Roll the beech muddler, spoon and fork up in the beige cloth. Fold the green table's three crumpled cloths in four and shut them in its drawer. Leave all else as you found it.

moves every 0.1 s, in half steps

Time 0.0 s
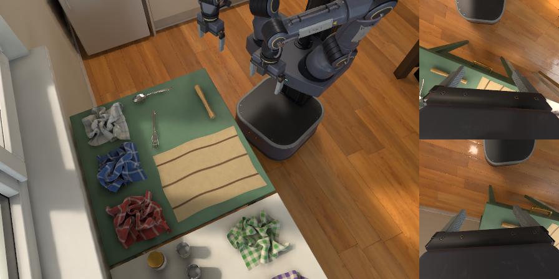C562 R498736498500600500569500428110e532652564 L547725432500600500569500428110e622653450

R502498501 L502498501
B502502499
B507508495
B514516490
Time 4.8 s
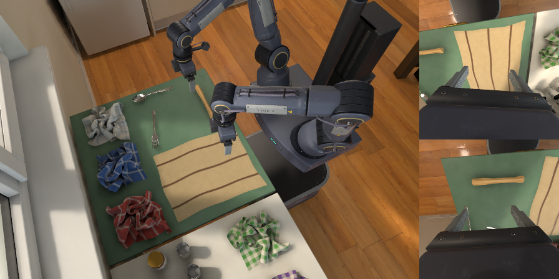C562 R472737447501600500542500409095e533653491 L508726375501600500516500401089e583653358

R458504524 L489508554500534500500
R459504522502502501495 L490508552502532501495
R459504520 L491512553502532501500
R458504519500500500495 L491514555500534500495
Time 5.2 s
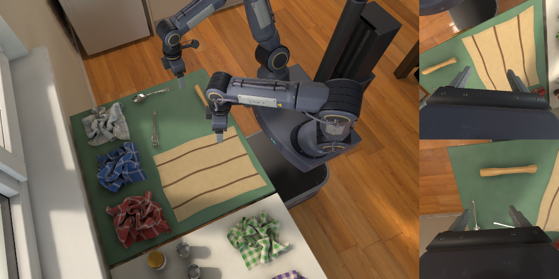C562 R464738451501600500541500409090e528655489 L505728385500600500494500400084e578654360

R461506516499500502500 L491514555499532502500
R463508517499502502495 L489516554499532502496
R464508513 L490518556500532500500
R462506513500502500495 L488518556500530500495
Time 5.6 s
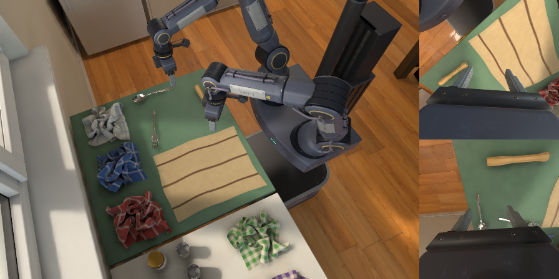C562 R455740454500600500541500409080e522657488 L502732397500600499470500405075e571656364

R463508511 L488518556502532501500
R466510510502500501495 L490520556502532501496
R467510508 L490522556500530500500
R467510506499500502494 L489522558500532500496
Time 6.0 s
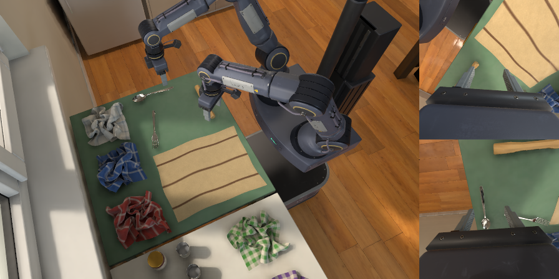C562 R446742456501600500540500409064e516660485 L499737411501600500446500416062e563659369

R468512504 L488522556500532500500
R471512503500500500494 L488524556502530501497
R471514501 L490526556502530501500
R470516499499500502494 L489528558499530502496
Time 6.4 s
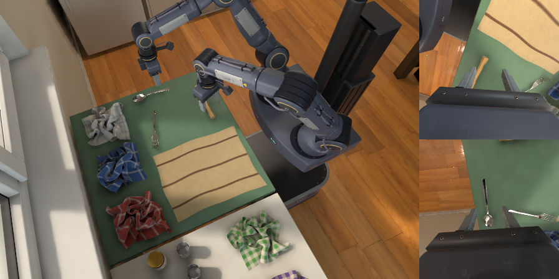C562 R439745457501600500540500408052e510664484 L495743423501600500428500431055e555663374

R471524497 L488534560499530502500
R471534497502500501494 L488542562502530501500
R474546496 L486548561502530501500
R476548495499500502496 L486550555500528500496
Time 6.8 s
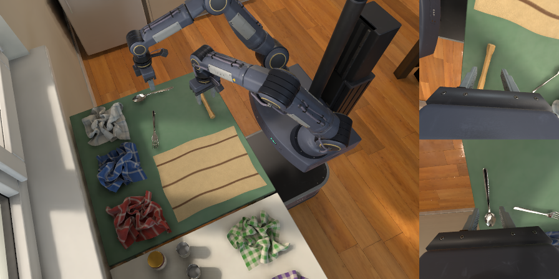C562 R433753456501600501540500408046e504669481 L492751435500600500416500446055e546669383

R480544496 L490546550500524500500
R484534496 L492536540502518501500
R491524496 L496526526501512503500
R495512496 L498514514499508502500
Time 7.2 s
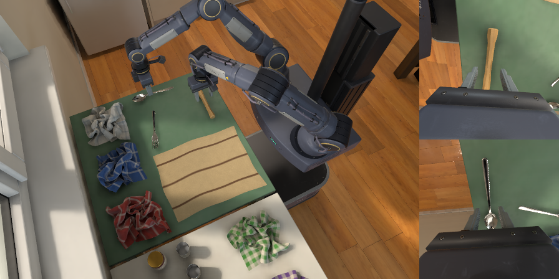C562 R429761455500600500540500408042e499673479 L489760444500600500409500459051e540676389

L501506507
R501500498500500500503 L501500503
R503498499
hold
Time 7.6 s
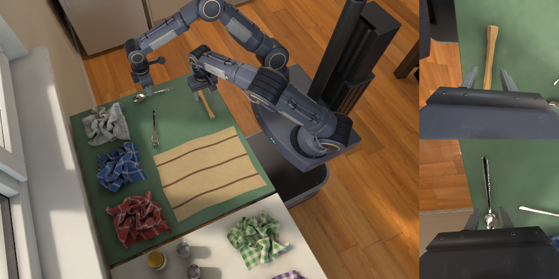C562 R429762455500600500540500408042e498674479 L489760445500600499408500460051e540676390

hold
R503498499500500500495
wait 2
R502498501502500501505
hold
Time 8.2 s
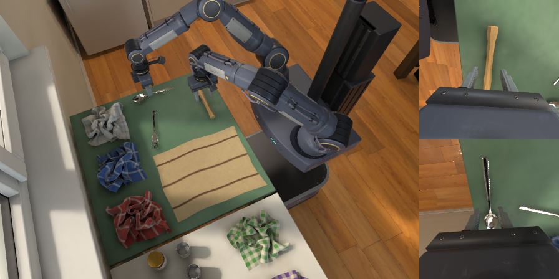C562 R429762455500600500540500408040e498674479 L489760445500600500408500460051e540676390

R503498499 L503498497
hold
hold
L504498500
hold
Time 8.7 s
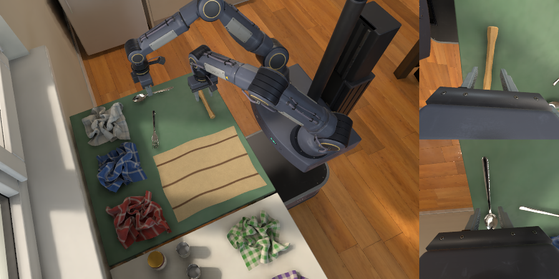C562 R429762455500600500540500408040e498674479 L489760444500600500408500460051e540676390

hold
hold
R503500499 L501500498502500501503
R503502499500500500503 L501502498502500501497
R503506499 L503508499
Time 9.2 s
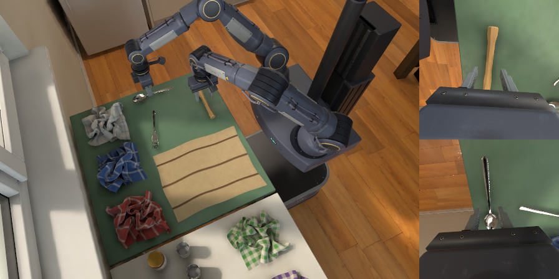C562 R429762455500600500540500408040e498674479 L489761444500600500408500460051e540676390

R504510500500500500494 L504514502500500500495
R506516500 L503518499500500500505
R506520500500502500489 L503522499500500500490
R504522500 L503526499
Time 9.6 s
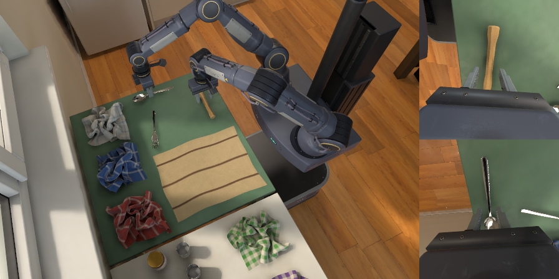C562 R430765456500600500540500408032e497675479 L490764444500600500408500460046e539677390

R504520500499500502500 L502524501500498500497
R504516502 L503520499
R504512502500500500497 L503514499
R504508500 L503510499
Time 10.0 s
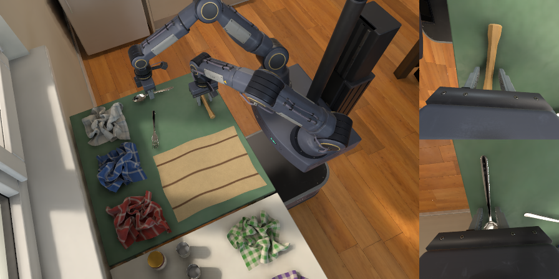C562 R430770456500600500540500408028e497676479 L490769444500600500409500460043e538679391

R503504499 L502506501
hold
hold
R503500499500500500472 L503500499502500501460
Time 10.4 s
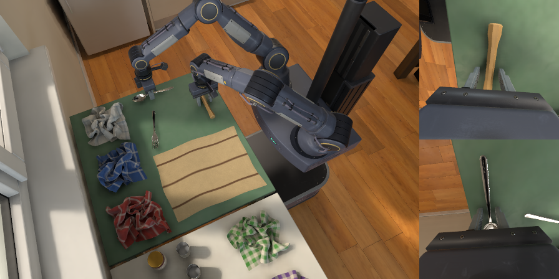C562 R430770456500600500540500408028e496676479 L490770445500600500409500459043e537680391

L503500499502500501460
L503500499500500500460
hold
L502500501500500500465
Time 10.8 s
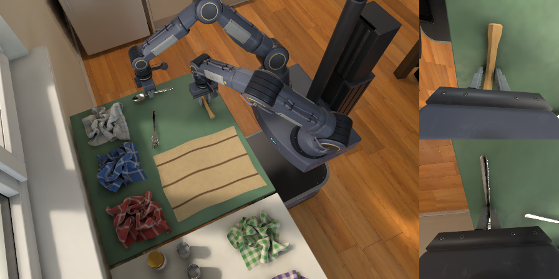C562 R430770456500600500540500408006e496676479 L490770444500600500409500459021e538679391

hold
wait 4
R503496499 L503494499
R503490499 L501490498
R503480499500498500500 L502478496
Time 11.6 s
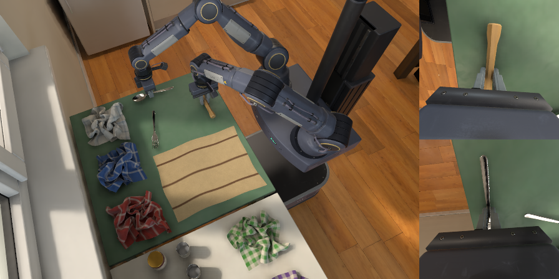C562 R430770456500600500540500408006e497676479 L490770444500600500409500460017e538679391

R503470499499496502500 L500470494
R504466500499494502500 L503464488
R507464499500492500500 L503464482
R508468497500488500500 L502470475
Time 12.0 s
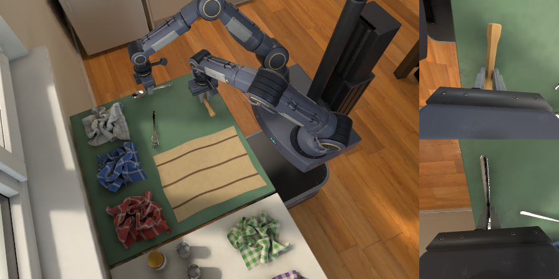C562 R431764456500600500543500410006e499674480 L490763442500600501409500460017e540676388

R510472496500484500500 L501476466
R515478491500480500500 L506484455
R520478489500474500500 L509484441
R525480486500470500500 L511486431
